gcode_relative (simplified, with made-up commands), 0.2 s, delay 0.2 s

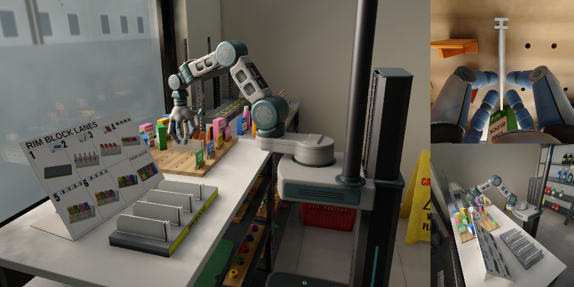R 637 -123 939, 0 0 -100, 72 69 0, 26, tips 0 -22 157, 23 0 157, 0 22 157, -23 0 157. Base. Camera 5 1202 1395, 32 -89 -31, -94 -33 -4

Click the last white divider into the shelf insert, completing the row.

G91 G1 X0.1 Y-0.1 Z-0.7 A0.0 B0.0 C0.0 S25.5
